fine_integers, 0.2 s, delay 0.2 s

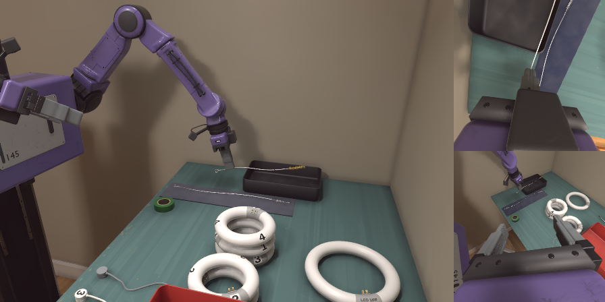R 360 -79 366, 40 74 -53, 91 -37 18, 94. L 526 385 85, 26 7 -96, 25 -97 0, 0. Base. Camera 930 -560 573, -37 84 -39, 92 40 0
36010,-7914,36605,-19581,-14601,-12272,9400,52616,38542,8457,-30555,-3804,-4232,0,0,0,0

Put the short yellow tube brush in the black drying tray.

36025,-7906,36594,-19581,-14605,-12264,9400,55141,41738,8758,-30318,-4168,-4669,7,5,0,0
